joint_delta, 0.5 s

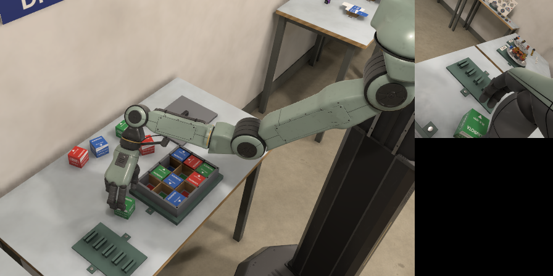R joints 52 41 53 37 -89 -80, 566 -424 86, -1 1 -100, 87 49 0, 68, tips 19 13 149, 31 99 150, 9 100 150, -13 48 79. Torso joints 699. Base. Camera 987 362 1189, -50 -53 -69, -78 62 9

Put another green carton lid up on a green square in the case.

R497520443500531473500t500500500i500500500m500500500r500500499
